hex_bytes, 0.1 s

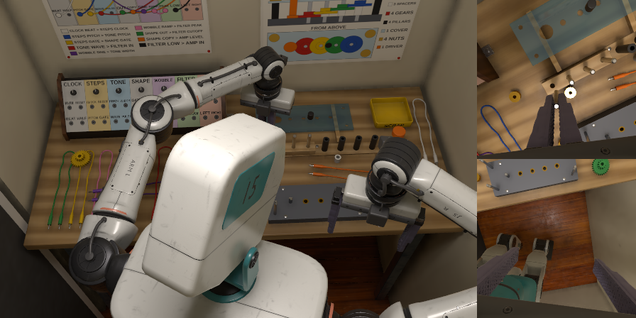R 230 909 441, 0 100 0, 95 0 -30, 128. L 46 1069 828, 1 100 0, 95 -1 -30, 8. Base. Camera 1178, -2 82 57, 100 3 0

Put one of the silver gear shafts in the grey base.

8008008008008008000007688B27C3800800800FFD800800800
